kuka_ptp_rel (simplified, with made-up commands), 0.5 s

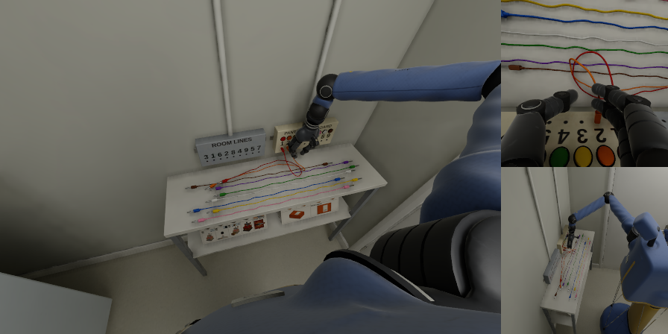R joints 104 71 -120 108 -65 -2 44, 678 -528 125, 12 6 -99, 14 99 8, 23, tips 0 -23 177, 15 22 178, -15 24 180. Torso joints 835. Base. Head -22 48. Camera 130 -38 789, 62 -25 -75, -37 -93 0

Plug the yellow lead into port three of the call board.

PTP_REL {A1 0.67, A2 9.17, A3 0.67, A4 1.67, A5 -4.72, A6 -2.28, A7 17.65}
GRIP(22.6)
SET_middle({middle_x 0.0, middle_y -1.9, middle_z -2.2})
SET_torso({t1 2.2})
SET_base({forward -0.4, left 0.1, turn_left -0.06})
